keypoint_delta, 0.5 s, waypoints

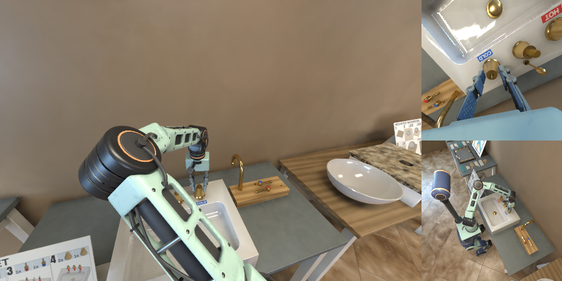R -54 556 517, 0 100 1, -100 0 0, 40. Base. Camera 763, 0 51 86, 100 0 0

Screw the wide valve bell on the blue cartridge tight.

R499504500508499507495499492 B500500500
